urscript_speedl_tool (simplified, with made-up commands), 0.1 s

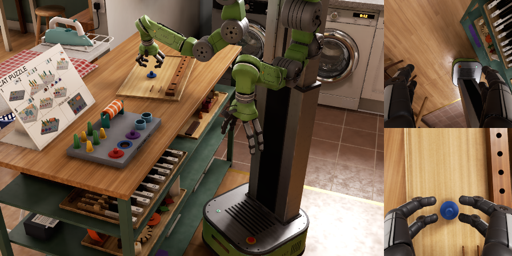R -196 955 2135, 6 94 34, 98 0 -19, 38, tips 18 -27 131, 18 27 131, -18 27 130, -18 -27 131. L 170 840 1287, 0 100 0, -58 0 82, 126, tips 18 74 147, 18 -74 147, -18 -74 147, -18 74 147. Base. Camera 1016, 0 53 85, 100 -1 0

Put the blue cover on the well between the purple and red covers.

right: speedl(in_tool([-0.005, 0.008, 0.014, -0.03, -0.02, 0.03]), a=5)
right: rq_move(178)
right: set_thumb([0.000, 0.000, 0.000])
right: set_index([0.000, 0.000, 0.000])
right: set_middle([0.000, 0.000, 0.000])
right: set_ring([0.000, 0.000, 0.000])
left: speedl(in_tool([0.000, 0.000, 0.000, 0.00, 0.00, 0.00]), a=5)
left: rq_move(0)
left: set_thumb([0.000, 0.000, 0.000])
left: set_index([0.000, 0.000, 0.000])
left: set_middle([0.000, 0.000, 0.000])
left: set_ring([0.000, 0.000, 0.000])
set_base([0.000, 0.000, 0.00])
